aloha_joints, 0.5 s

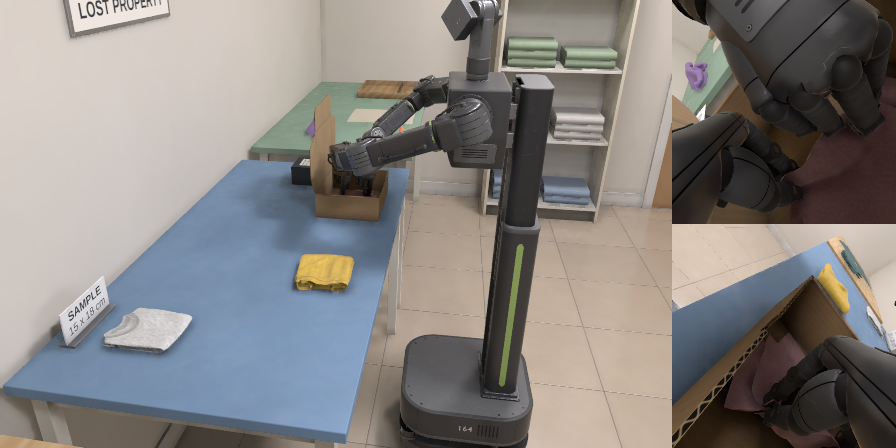R joints 64 68 -98 115 96 -35 -60, 388 -201 40, 13 0 -99, 0 100 0, 0, tips 12 29 106, 21 39 105, 4 40 106, -8 36 47, -18 35 43. L joints 68 -5 -97 63 81 -40 -26, 472 -202 40, 12 1 -99, 1 100 1, 0, tips 11 -29 105, 21 -40 105, 5 -42 107, -9 -36 47, -18 -35 43. Torso joints 755. Base. Camera 154 1710 821, 16 -89 -42, -98 -17 -1
[1.186, -0.092, -1.694, 1.102, 1.421, -0.694, -0.458, 0.00, 0.011, -0.029, 0.105, 0.021, -0.040, 0.105, 0.005, -0.042, 0.107, -0.009, -0.036, 0.047, -0.018, -0.035, 0.043, 1.117, 1.194, -1.711, 1.999, 1.675, -0.612, -1.051, 0.00, 0.012, 0.029, 0.106, 0.021, 0.039, 0.105, 0.004, 0.040, 0.106, -0.008, 0.036, 0.047, -0.018, 0.035, 0.043, 0.755, 0.000, 0.000, 0.000]

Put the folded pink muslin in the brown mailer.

[1.115, -0.200, -1.642, 0.930, 1.406, -0.704, -0.550, 0.00, 0.014, -0.048, 0.099, 0.018, -0.032, 0.102, 0.004, -0.032, 0.101, -0.009, -0.036, 0.046, -0.018, -0.034, 0.044, 1.071, 1.222, -1.701, 1.935, 1.772, -0.604, -1.207, 0.00, 0.014, 0.047, 0.099, 0.018, 0.033, 0.102, 0.004, 0.033, 0.102, -0.008, 0.036, 0.047, -0.018, 0.035, 0.043, 0.755, 0.000, 0.000, 0.000]
